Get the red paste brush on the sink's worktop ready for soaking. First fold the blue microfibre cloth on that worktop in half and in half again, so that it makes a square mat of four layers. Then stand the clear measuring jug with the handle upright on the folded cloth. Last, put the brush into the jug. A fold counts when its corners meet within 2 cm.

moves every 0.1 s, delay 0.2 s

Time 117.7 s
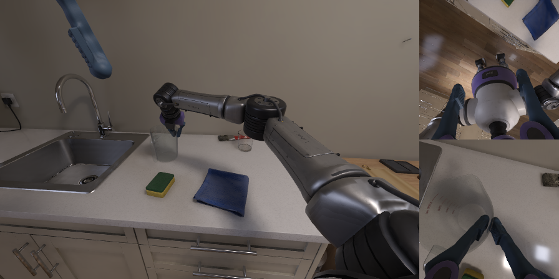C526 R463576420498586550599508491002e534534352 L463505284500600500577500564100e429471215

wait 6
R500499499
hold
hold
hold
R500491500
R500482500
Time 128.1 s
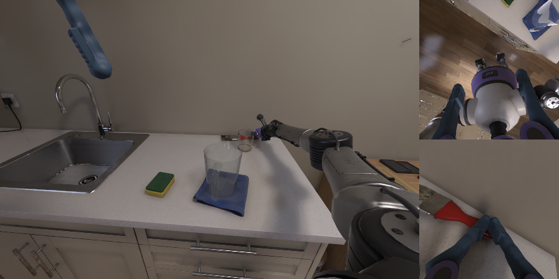C526 R567599470480551584597500523000e584552346 L463505284500600500577500564100e428471215

R521503480489512499500
R519503479490512499500
R515502481491511499500
R512502484493510500500
R506501491496506500500
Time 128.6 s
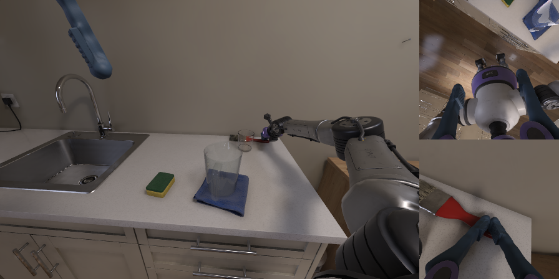C526 R578600460498566576600500502000e593544341 L463505284500600500577500564100e428471215

R502501497
hold
hold
R504501492497504500500
R507502484493509501500
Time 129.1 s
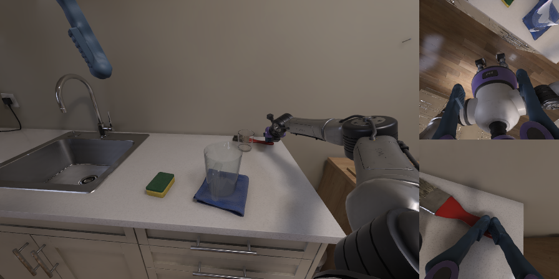C526 R580600456504569572600500495000e595543340 L463505284500600500577500564100e428471215

R509502478491511502500
R509502475490512502500
R508502473490513502500
R506502472490514502500
R504502473490514503500
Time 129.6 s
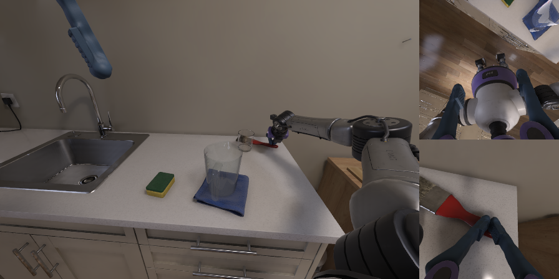C526 R584600445514579560597500477000e600543336 L463505284500600500577500564100e428471215

R502502474490513504500
R500502476491512504500
R500501480493510503500
R500501488496505502500
hold
